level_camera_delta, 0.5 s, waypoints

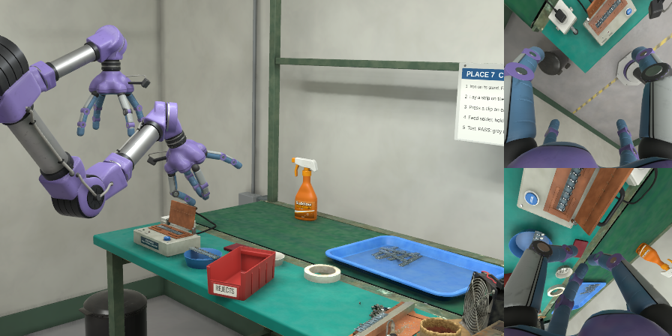R -145 435 1892, 37 88 28, 79 -46 40, 160, tips 0 -39 179, 13 0 179, 0 140 161, -13 0 179. L -438 257 2026, 0 100 0, 66 0 -75, 195, tips 0 110 179, 110 0 179, 0 -110 179, -110 0 179. Camera 616, 0 19 98, 100 -1 0

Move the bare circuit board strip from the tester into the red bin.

R406522521467473532501t500499500i500500501m500501500r500500501 L500500500500500500500
